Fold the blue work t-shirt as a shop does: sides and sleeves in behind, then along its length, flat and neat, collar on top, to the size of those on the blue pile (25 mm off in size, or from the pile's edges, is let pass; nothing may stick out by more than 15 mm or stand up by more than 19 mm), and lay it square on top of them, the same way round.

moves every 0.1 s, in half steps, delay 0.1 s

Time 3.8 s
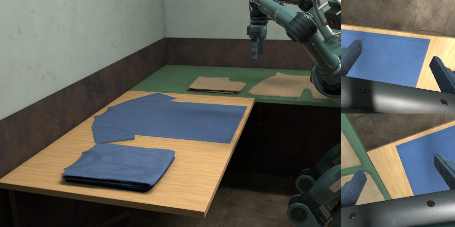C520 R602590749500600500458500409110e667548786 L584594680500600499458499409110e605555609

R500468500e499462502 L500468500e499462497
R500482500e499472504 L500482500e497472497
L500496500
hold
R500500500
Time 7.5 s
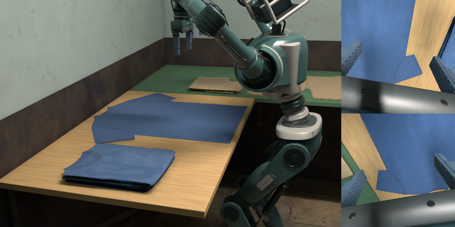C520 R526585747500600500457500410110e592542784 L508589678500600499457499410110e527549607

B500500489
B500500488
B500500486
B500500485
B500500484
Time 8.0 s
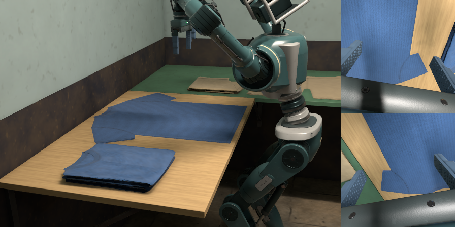C520 R529585750500600500453500412110e595542785 L508589682500600499453499412110e524549610

B500500484
B500500483
B500500482
B500500482
B500500483
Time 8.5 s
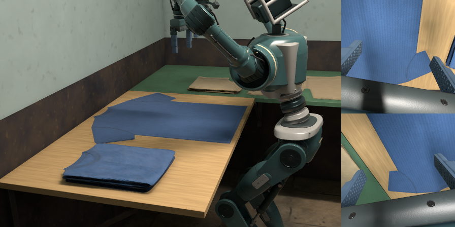C520 R533585756500600500447500415110e603542786 L508589690500600499447499415110e518549617

B500500483
B500500483
B500500484
B500500485
B500500485
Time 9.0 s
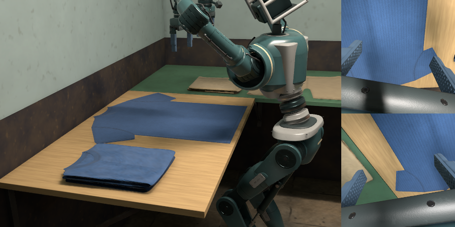C520 R537585760500600500442500418110e608542786 L508589695500600499442499418110e515549622

B500500486
B500500488
B500500490
B500500491
B500500493
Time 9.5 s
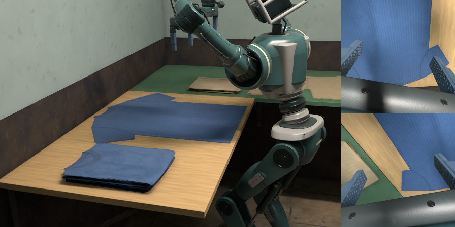C520 R541585764500600500438500422110e613542786 L508589701500600499438499421110e512549627

B500500494
hold
B500500498
hold
hold
hold
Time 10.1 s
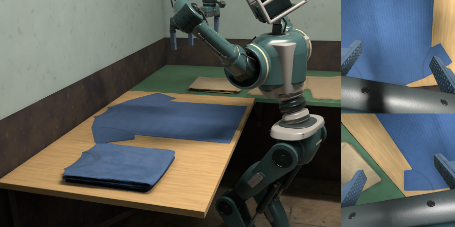C520 R543585765500600500437500422110e615542786 L509589702500600499437499422110e511549629

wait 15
E490509
E465531
E434559
E410580
E406584
E423569
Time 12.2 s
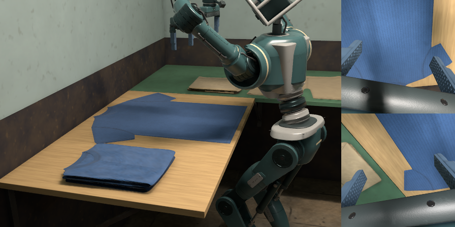C520 R543585765500600500437500422110e615542786 L509589702500600499437499422110e511549629

hold
hold
hold
hold
hold
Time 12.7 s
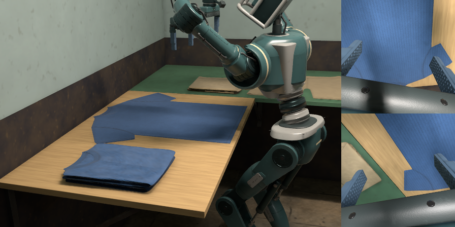C520 R543585765500600500437500422110e615542786 L509589702500600499437499422110e511549629

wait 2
B500499500
B502495500
B504488500
B506480500
B508474500
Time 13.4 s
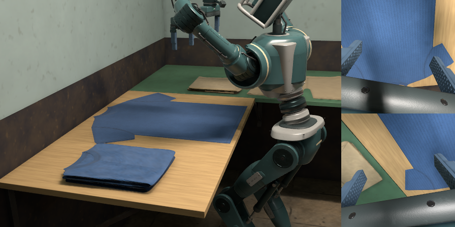C520 R544585769500600500437500422110e616542791 L510589707500600500437500422110e513549633

B510470500
B511468500
B511467500
B510467500
B509470500
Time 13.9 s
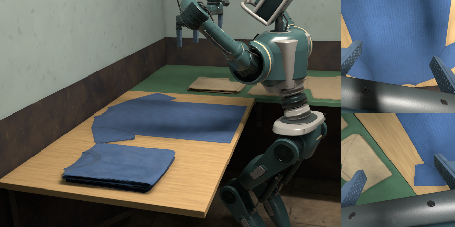C520 R551585787500600500437500422110e623542808 L517589724500600499437499422110e519549650

B508474500
B507480500
B505487500
B502494500
hold
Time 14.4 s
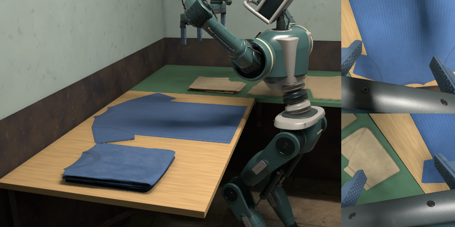C520 R554585796500600500437500423110e626542817 L521589733500600499437499422110e522549659

hold
hold
hold
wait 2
R503506497 L496504511501500502500
R507512490499498498496 L490508522503500503496
